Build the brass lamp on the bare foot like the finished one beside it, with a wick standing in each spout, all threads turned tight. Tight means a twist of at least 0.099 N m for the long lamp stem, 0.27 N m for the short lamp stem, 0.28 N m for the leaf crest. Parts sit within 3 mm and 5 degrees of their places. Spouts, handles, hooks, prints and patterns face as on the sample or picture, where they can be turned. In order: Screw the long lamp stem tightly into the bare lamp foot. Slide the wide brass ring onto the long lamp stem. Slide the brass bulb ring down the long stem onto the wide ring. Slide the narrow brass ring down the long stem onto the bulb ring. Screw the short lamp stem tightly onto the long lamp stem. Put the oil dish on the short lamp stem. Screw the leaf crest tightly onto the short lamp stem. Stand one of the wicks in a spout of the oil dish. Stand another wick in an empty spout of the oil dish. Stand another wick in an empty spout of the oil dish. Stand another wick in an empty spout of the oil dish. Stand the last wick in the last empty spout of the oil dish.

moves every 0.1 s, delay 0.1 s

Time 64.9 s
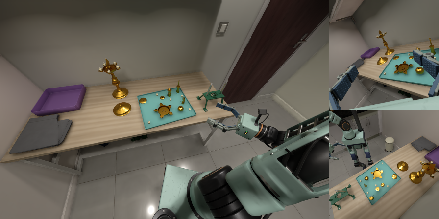C552 R556607332419507558559518579138e589519274

hold
B501502500
B505507500
B510514500
B515521500
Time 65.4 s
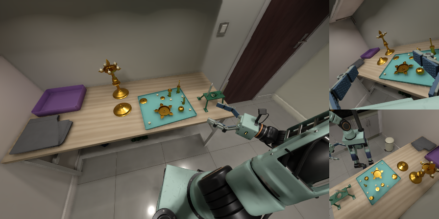C551 R556607332419507558559518579138e588519274

B519527500
B522531501
B523533501
B524534500
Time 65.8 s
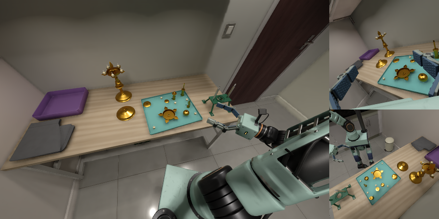C552 R556607332419507558559518579138e588519274

B523532500
B522530500
B518526500
B514521500
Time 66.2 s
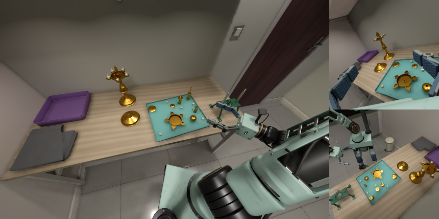C552 R556607331419507558559518579138e589519274

B510514501
B505507501
hold
hold
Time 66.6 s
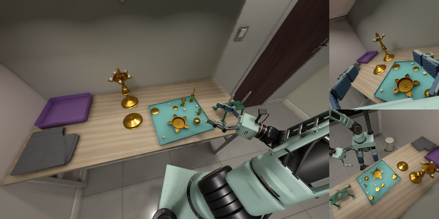C552 R556607332419507558559518579138e589519274

hold
hold
hold
R500501503499499498500
R500502507497497496500
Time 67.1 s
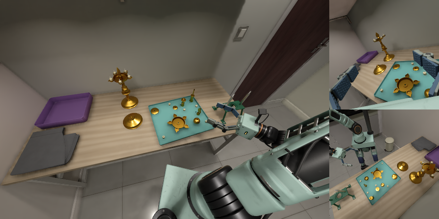C552 R556607332419507558559518579138e588519274

R500505513494495492500
R500507519493493489500
R499509526492492487500
R500510532492491486500
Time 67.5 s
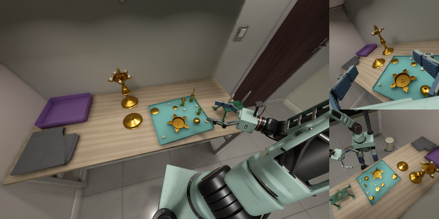C552 R556609338416522550554518582138e581516278

R500510535493491485500
R501510536493492485500
R500511536493492484500
R500511536494492484460
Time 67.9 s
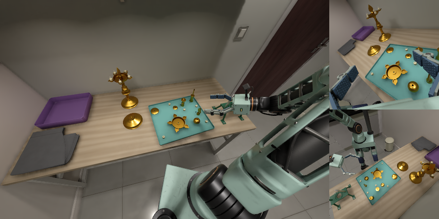C552 R556613354418546534546517587138e575516286

R501511535495492485460
R501511535496492485460
R501511536496492484460
R500510536497492484460
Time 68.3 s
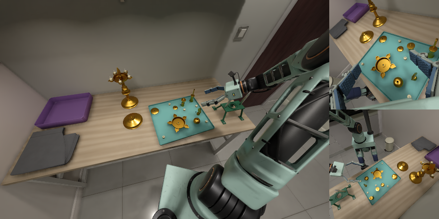C552 R556618369427566519537514592112e570520297

R501510536497492484460
R501511536497492484460
R501511536498492483470
R501510536499492483500
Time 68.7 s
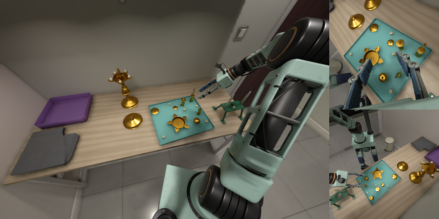C552 R556623385443582507528512595054e564527309

R501510537500492483500
R501511537500492484500
R501511536500491484500
R501512535501491484500
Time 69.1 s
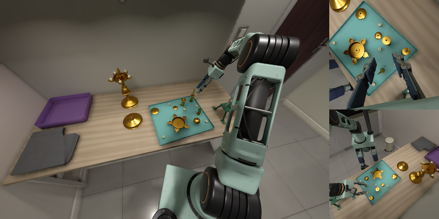C552 R556627401464593500517507598046e555539322

R501512533502491484500
R501513530502492484500
R501514522502493485500
R501513514502493487500
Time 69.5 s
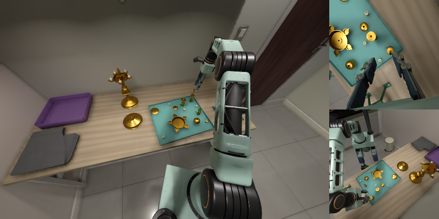C552 R556632414487599498506503600046e547551331

R501510507502495491500
R501507502502497495500
hold
R500501499
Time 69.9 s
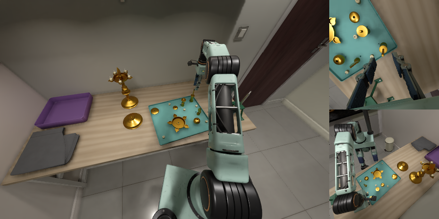C552 R556636417499600500499500600046e543551331

R500501500500500500500
hold
hold
R499506500
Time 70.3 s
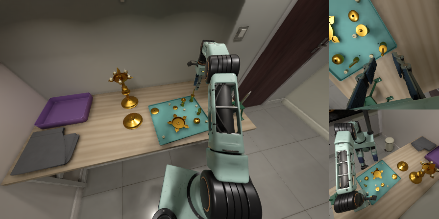C552 R556637417499600500499500600046e543551331

R497513499
R496524498500501500500
R495532498
R497536499
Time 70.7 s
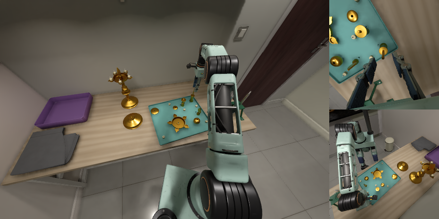C552 R555644416500600500500500600046e542554332

R498535499
R499531499
R499523500
R500516500
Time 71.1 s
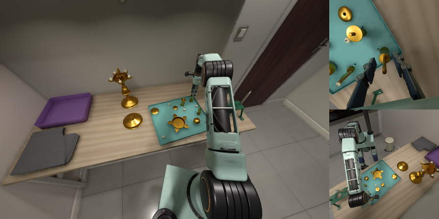C552 R554658416499600500500500600046e542559334

R500509500
R500504500
hold
hold
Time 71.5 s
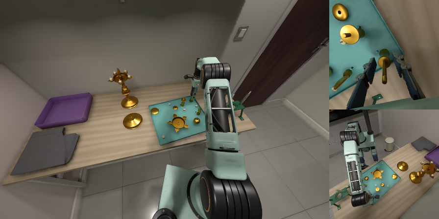C552 R554662416499600500500500600046e542560335

R500500500500500500460
R500500500500500500460
R500500500500500500460
R500500500500500500460
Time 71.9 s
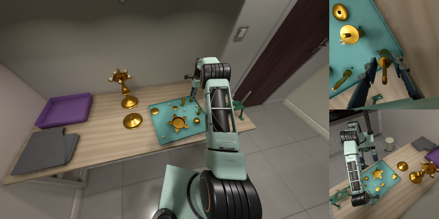C552 R554662416499600500500500600031e542560335

hold
hold
hold
hold
R500495500
